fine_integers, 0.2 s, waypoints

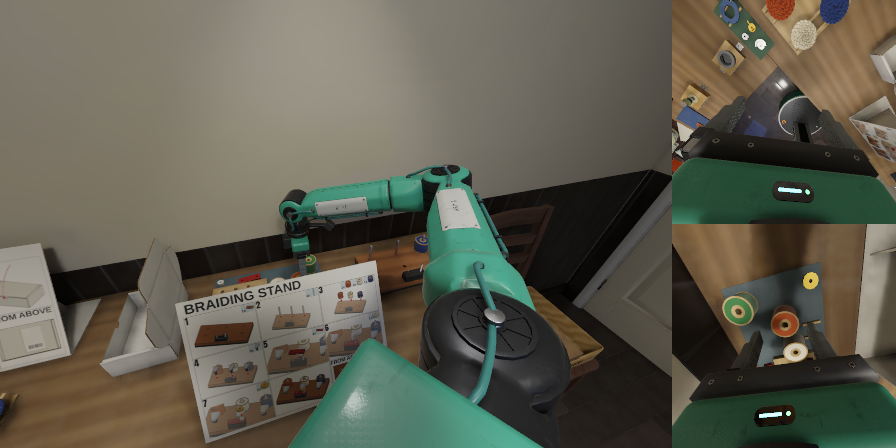R 553 -486 111, 0 0 -100, -77 64 0, 66. L 624 336 376, 0 0 -100, 0 -100 0, 110. Base. Head -53 35. Camera 108 -71 682, 49 -65 -58, -80 -60 0
55251,-48601,11124,13255,-28430,-24,6609,62379,33624,37642,-31412,-24,37,11000,0,0,0,-9270,6109

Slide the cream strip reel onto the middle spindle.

57479,-44994,11065,13285,-28457,-33,6609,62391,33650,37619,-31414,-26,36,11000,5,13,0,-9260,6109
